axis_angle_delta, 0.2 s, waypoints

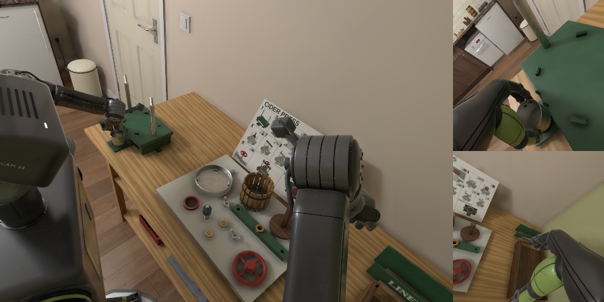R 487 -219 463, 0 0 -100, 100 0 0, 96, tips 15 -12 123, 21 106 124, 4 106 125, -13 107 122, -28 104 102. L 216 633 58, 0 -1 -100, 20 -98 1, 48, tips 15 -14 125, 24 -77 125, 6 -78 125, -10 -43 56, -22 -41 51. Base. Camera 172 -366 856, 39 63 -67, 90 -42 12

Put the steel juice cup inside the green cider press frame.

right position: 0.0 0.0 0.0; rotation: 0.86 -0.50 0.08 0.1
left position: 0.0 0.0 -0.2; rotation: 0.59 0.81 -0.07 0.7; gripper: 3.4; thumb: 0.2 -2.4 -0.4; index: -0.2 1.2 -0.2; middle: 0.0 1.2 -0.3; ring: 0.0 0.0 0.0; little: 0.1 0.1 0.1
base: 0.0 0.0 0.0
